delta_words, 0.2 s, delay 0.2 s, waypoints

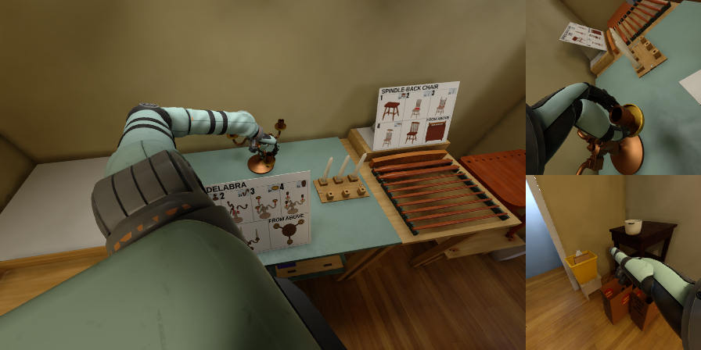R 646 450 -482, 56 67 49, 65 0 -76, 0, tips 54 81 67, 19 68 88, 4 70 94. L 20 586 596, -3 100 2, -89 -2 -45, 35, tips 13 -16 105, 20 -63 106, 6 -63 106. Base. Head 54 50. Camera 787, 0 77 64, 100 0 0

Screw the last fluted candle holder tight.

R tipaway 0t500500500i500499500m500500500 L right 2 near 2 tipaway 1 ccw 41 tipright 2 open 1t500500500i500500500m500500500 B500500501 E499500
